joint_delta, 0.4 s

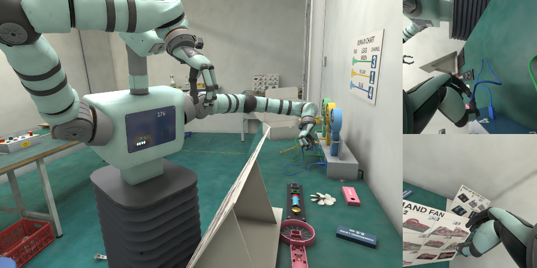R joints 145 56 -91 109 -111 103 -123, 431 -52 414, 0 0 -100, 99 -15 0, 35, tips 12 15 104, 18 63 106, 4 63 105. L joints 0 83 1 53 -77 109 -7, 361 629 93, 57 -8 -82, 13 99 0, 3, tips 14 -28 91, 16 -48 92, 6 -38 53. Torso joints 222. Base. Camera 823 -398 485, -73 63 -27, 66 74 -7

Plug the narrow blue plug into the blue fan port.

R500500500500500500500499t500500500i500500500 L421477625602550229875497t502482489i503518487m500500500 B500500500
